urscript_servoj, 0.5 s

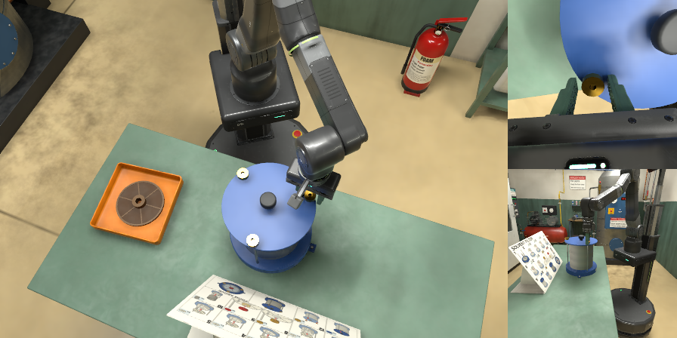R joints -13 31 84 0 66 -129, 546 47 243, -1 0 -100, -61 -79 1, 41. Torso joints 466. Base. Camera 917 -111 1170, -45 4 -89, 20 98 -6
servoj([-0.2306, 0.5370, 1.4613, -0.0027, 1.1480, -2.2557])
rq_move(161)
set_torso([0.466])
set_base([0.000, 0.000, 0.0000])

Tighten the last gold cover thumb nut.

servoj([-0.2298, 0.5344, 1.4661, -0.0007, 1.1385, -2.8946])
rq_move(219)
